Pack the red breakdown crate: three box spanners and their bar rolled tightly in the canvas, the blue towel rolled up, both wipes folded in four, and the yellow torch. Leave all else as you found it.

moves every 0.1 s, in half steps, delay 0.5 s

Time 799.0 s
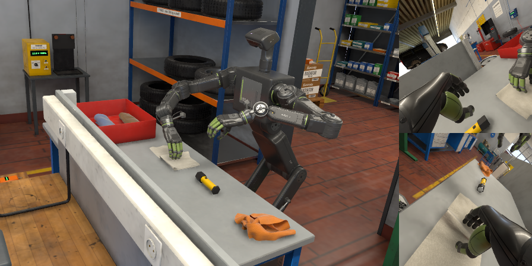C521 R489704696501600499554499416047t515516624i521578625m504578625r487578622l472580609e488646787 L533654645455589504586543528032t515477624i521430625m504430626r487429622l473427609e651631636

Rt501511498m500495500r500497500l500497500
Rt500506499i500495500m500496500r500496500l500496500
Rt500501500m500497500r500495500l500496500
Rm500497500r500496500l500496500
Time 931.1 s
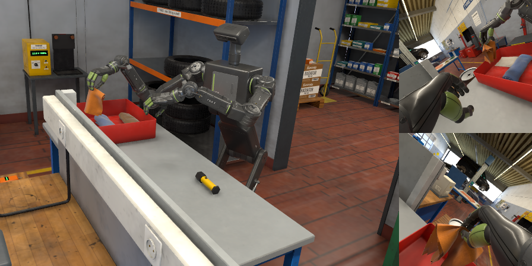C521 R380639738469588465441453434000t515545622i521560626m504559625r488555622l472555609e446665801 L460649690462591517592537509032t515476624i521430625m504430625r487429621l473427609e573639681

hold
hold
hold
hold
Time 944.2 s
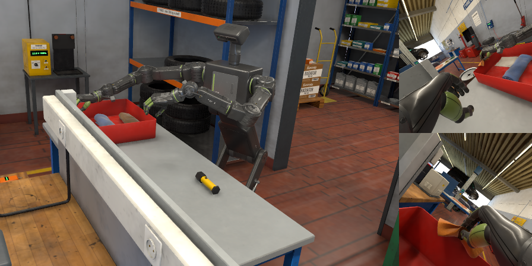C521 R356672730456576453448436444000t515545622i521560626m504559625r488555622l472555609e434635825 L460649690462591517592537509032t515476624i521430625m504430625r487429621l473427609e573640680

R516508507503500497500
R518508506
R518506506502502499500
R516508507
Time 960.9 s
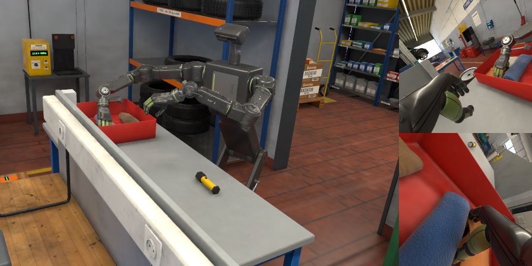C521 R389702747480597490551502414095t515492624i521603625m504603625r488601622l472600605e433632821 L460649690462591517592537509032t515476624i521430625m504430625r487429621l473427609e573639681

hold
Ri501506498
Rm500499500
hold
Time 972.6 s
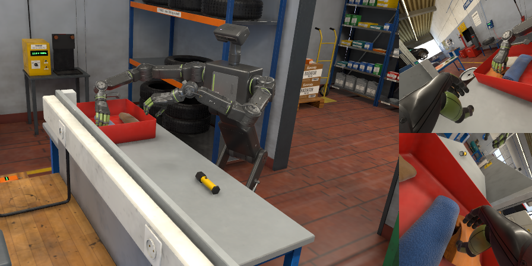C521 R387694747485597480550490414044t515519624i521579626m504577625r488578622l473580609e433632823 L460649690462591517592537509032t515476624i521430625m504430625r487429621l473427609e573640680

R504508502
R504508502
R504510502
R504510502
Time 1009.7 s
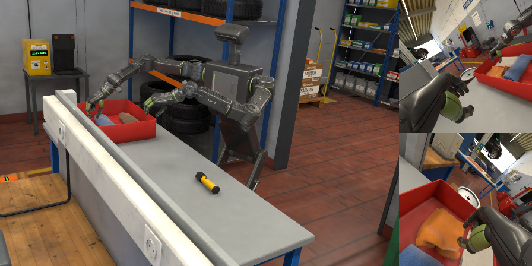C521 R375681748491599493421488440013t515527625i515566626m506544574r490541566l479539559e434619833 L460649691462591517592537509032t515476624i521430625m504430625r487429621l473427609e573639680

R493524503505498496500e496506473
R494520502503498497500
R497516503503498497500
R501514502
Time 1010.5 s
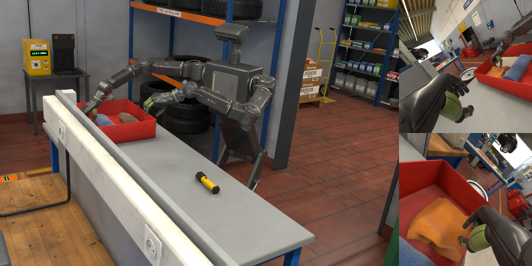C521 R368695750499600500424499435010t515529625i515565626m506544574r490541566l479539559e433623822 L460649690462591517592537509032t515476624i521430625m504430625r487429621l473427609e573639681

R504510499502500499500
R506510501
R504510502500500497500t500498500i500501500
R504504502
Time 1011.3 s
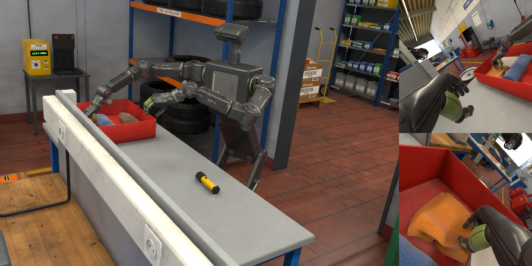C521 R368701750502600502424503435010t515529625i515565626m506544574r490541566l479539559e433626819 L460649690462591517592537509032t515476624i521430625m504430625r487429621l473427609e573639681

R505498503t500494500i500505500
R505498503i500505500
R507498502t500494500i499506500
R508498504t500494500i499506500
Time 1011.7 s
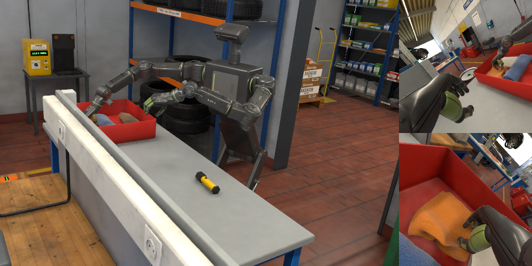C521 R369702750503600502424503435013t515527625i515567625m506544574r490541566l479539559e433627819 L460649690462591517592537509032t515476624i521430625m504430625r487429621l473427609e573639681

R507498505498500501500t500492500i499507500
R505498503
R507498502t500492500i500506500
R508498504t500493500
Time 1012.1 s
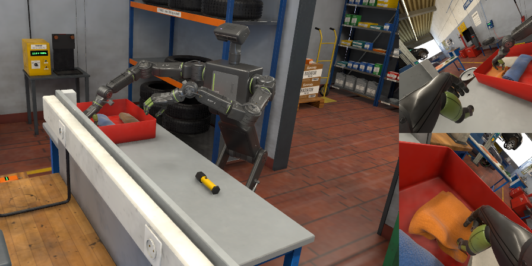C521 R369702750502600502424502435018t515524624i515570625m506544574r490541566l479539559e433626820 L460649690462591517592537509032t515476624i521430625m504430625r487429621l473427609e573639681

Rt500492500i500505500
R505498503
R505498503498500501500t500494500i500504500
R507498505
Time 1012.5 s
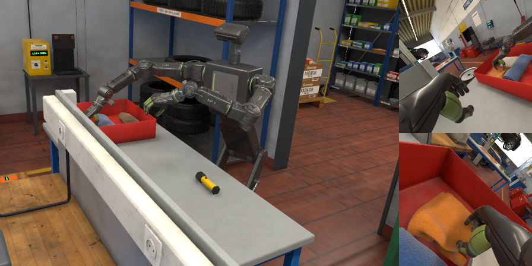C521 R370702751501600501424501435026t515519624i515576625m506544574r490541566l479539559e433626821 L460649690462591517592537509032t515476624i521430625m504430625r487429621l473427609e573639681

Rt500494500i500504500
R507498502
R507498502t500494501i500505501
R505498503
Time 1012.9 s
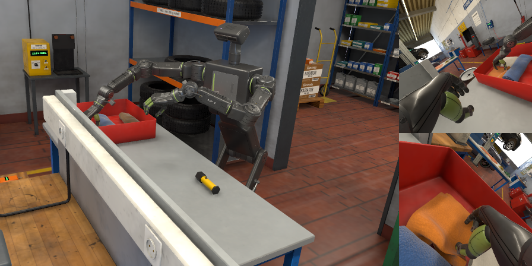C521 R370702751501600501424501435032t515514624i515579625m506544574r490541566l479539559e433626822 L460649690462591517592537509032t515476624i521430625m504430625r487429621l473427609e573639681

R505498503500500503500t500494500i501505500
R507498505
R507498505t500492500i501505500
R507498502i500504500
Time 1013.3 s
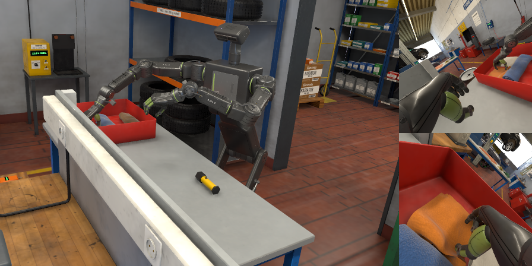C521 R371702752501600500424501435036t515512624i515581625m506544574r490541566l479539559e433626823 L460649690462591517592537509032t515476624i521430625m504430625r487429621l473427609e573639681

R507498502
R507500502498500501500t500498500i500501500
R504500502497500503500t500506500i500495500m500500499r500500499l500500499
R504502502495500504500t500511500i500490500m501500497r500500497l500500498
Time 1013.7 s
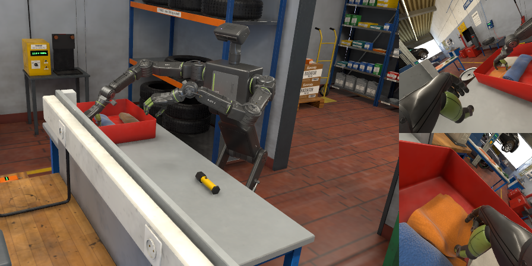C521 R371702753499600500424500435041t515509624i516585625m506544574r490541566l479539559e433625825 L460649690462591517592537509032t515476624i521430625m504430625r487429621l473427609e573639681

R504502502495500504500t500513499i500488499l501500497
R504504502498500504500t501512499i501490499m500500497r500500497
R503504500498500504500t501509499i500494499m500500497r500500497l501501497
R503504500i500497500m500500497
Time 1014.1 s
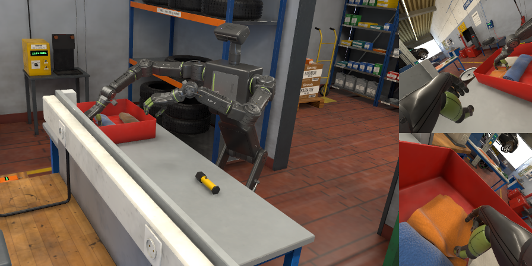C521 R372702753499600500424499435043t515507625i516586625m506544574r490541566l479539559e433625826 L460649690462591517592537509032t515476624i521430625m504430625r487429621l473427609e573639681

Ri499499500m500500497r500500497l500500498
R501504502498500501500t500502500r500501498l500501499
Rm500501500r500501500l500501500
Rm500500502r500500502l500500501
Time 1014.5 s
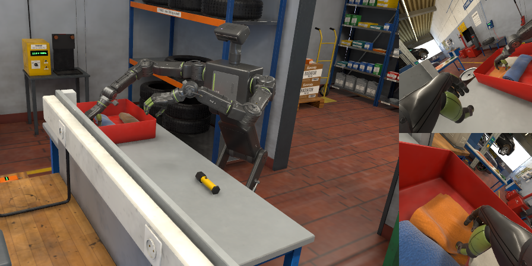C521 R372702753497600497424496435028t515516624i516575625m507544571r490541563l479539557e433626827 L460649691462591517592537509032t515476624i521430625m504430625r487429621l473427609e573639681

Rt500501501i500501501
R500502500t500499501i500502501m500499503r500500502l500500502
R500502500500500500500m500500504r500500502l500500502
R499502498502500499500i500502500m500500505r500499503
R499502498i500501500r500499503l500500502
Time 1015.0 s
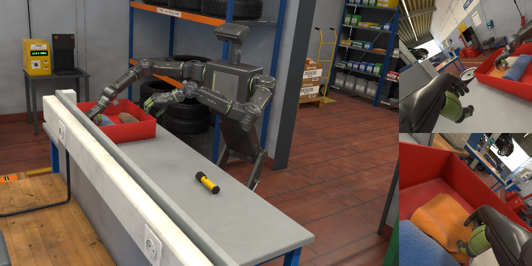C521 R372702753496600496424495435023t515520624i515572625m506544568r490541560l479540554e433626828 L460649690462591517592537509032t515476624i521430625m504430625r487429621l473427609e573639681

R497502497
R496500495r499500502l500500502
R495500494e497498484
R494502492r500500501
R494502492l500499501
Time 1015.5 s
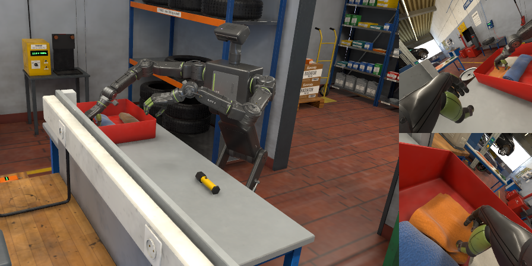C521 R372702753497600497424496435025t515519624i515574626m506543572r491541563l479540557e433626827 L460649690462591517592537509032t515476624i521430625m504430625r487429621l473427609e573639681

R492502494
R494502492t501502500
R494502492t501503500l501500500
R494502492t501503499
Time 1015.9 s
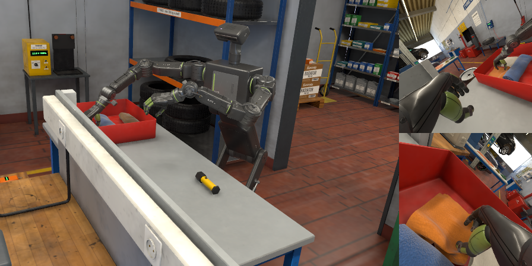C521 R371702752497600497424496435026t515518625i515575626m506544574r490540566l478540559e433625825 L460649690462591517592537509032t515476624i521430625m504430625r487429621l473427609e573639681

R494500492
R497490497
R503476500t501502500
R505466503t501501501
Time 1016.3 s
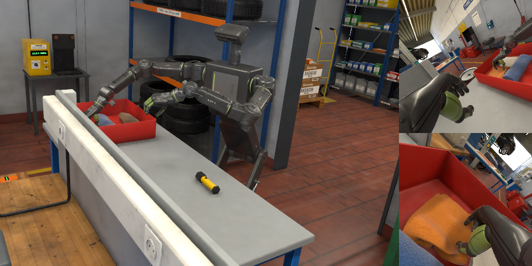C521 R369702750497600497424496435027t514517625i515575626m506544574r490540566l478539560e433626822 L460649690462591517592537509032t515476624i521430625m504430625r487429621l473427609e572639681

R508464504t500499501i500499500
R511464504t500504500i501494499m500500499r500500499l500500499
R514462504500500503500t499502500i500497500m499500500r499500500l499500500
R515462506498500504500t500505499i500496499m500500499r500500499l500500499
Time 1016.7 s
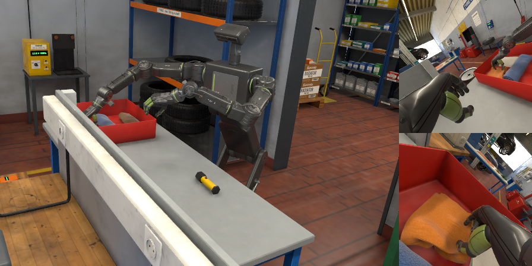C521 R367701749497600498424496435024t515520624i515575626m506544574r490540566l479539560e433626820 L460649690462591517592537509032t515476624i521430625m504430625r487429621l473427609e572640681

R518460509497500503500t499502500i499498500m500500501r500500501l500500501
R519460510497500503500t500503500i500497500m501500500r500501500l501500500
R518462509497500503500t500500501i500499500m500500501e505486522
R512474506497500503500t500503500i500497500m500500499r500500499
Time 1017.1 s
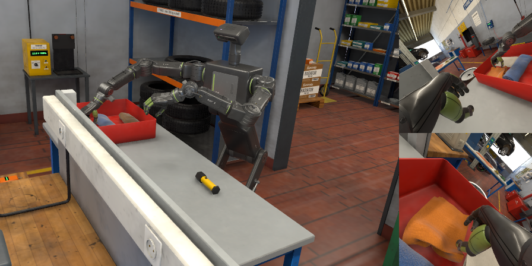C521 R368695749497600497424496435023t516520625i515573625m506544574r490540566l479539559e433624824 L460649690462591517592537509032t515476624i521430625m504430625r487429621l473427609e573640680

Rt500499500i499500500m499500500r500499500
hold
Ri500501500m500500501
Rt500501500
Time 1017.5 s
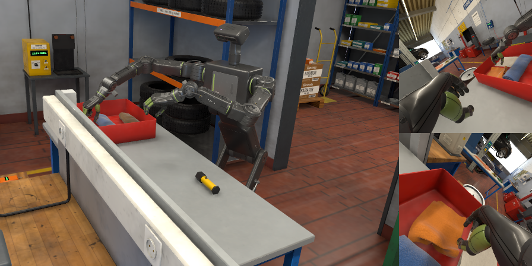C521 R371687751494600495425493435017t515524624i515570625m506543574r490540566l479539560e434621830 L460649690462591517592537509032t515476624i521430625m504430625r487429621l473427609e573640680

R504500502t501506499i501495499m500500499r500501499
R507504505502500499500t500504500i500497500m500501500r500501500
R505506506
R505508506502500499500t499501501i499499501m500500501
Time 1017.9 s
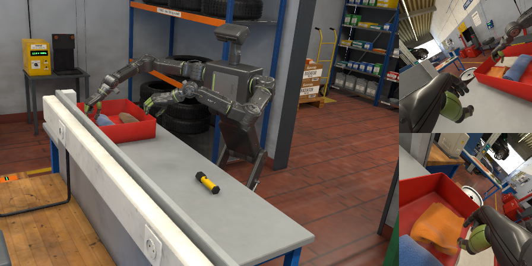C521 R372684752493600494425491435016t515525624i515569625m506543574r490540566l479539559e434620832 L460649690462591517592537509032t515476624i521430625m504430625r487429621l473427609e573640680

R505508506t500502500i500498500
R505506506502500499500t501507498i501493498m500500498r500500498l500500498
R505506506t500502499i500498499m499500500r500499500l500500501
R505506506502498499500t500505499i500495499m500500499r500500499l500500499
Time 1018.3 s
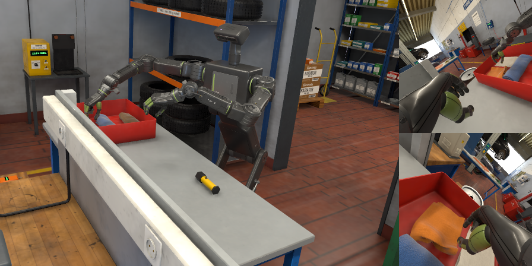C521 R372685752493600494425491435013t515527624i516567625m506543574r490540566l479539559e434620833 L460649690462591517592537509032t515476624i521430625m504430625r487429621l473427609e573640680

R505506506t499500501i499500501m500500501r500500501l500500501
R504506505t500501501i500499501
R505506506502500499500t500501501i500499501
R505506506t500503500i500497500
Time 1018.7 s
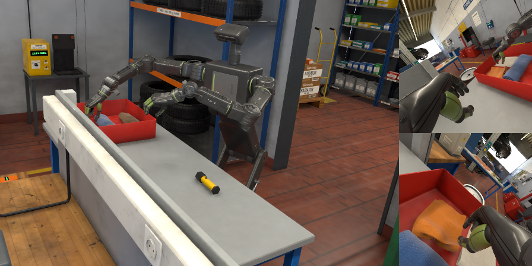C521 R373687753495600496424493435008t515530624i516564625m506543574r490540566l479539559e434620833 L460649690462591517592537509032t515476624i521430625m504430625r487429621l473427609e573640680

R505506506502500499500t500503500i500496500
R505506506t500504499i500497499
R505506506t500504500i501496500
R508506506502500499500i501496500
